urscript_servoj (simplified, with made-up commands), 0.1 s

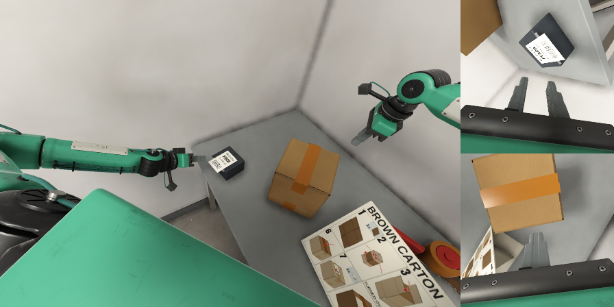R joints 90 33 -92 84 97 -77 -36, 677 -137 351, 3 22 -98, 100 -8 1, 0. L joints 30 81 -73 119 -18 -18 -55, 507 361 181, 76 -34 -56, 3 87 -50, 30. Torso joints 771. Base. Head 26 50. Camera 125 35 797, 57 28 -77, 44 -90 0
right: servoj([1.5678, 0.5839, -1.6029, 1.4591, 1.6911, -1.3514, -0.6336])
right: rq_move(255)
left: servoj([0.5275, 1.4064, -1.2773, 2.0718, -0.3156, -0.3171, -0.9636])
left: rq_move(186)
set_torso([0.771])
set_base([0.000, 0.000, 0.0000])
set_head([0.4530, 0.8736])

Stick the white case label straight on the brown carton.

left: servoj([0.4614, 1.3803, -1.2630, 2.0267, -0.7335, -0.3209, -0.8642])
set_base([0.000, 0.000, 0.0003])
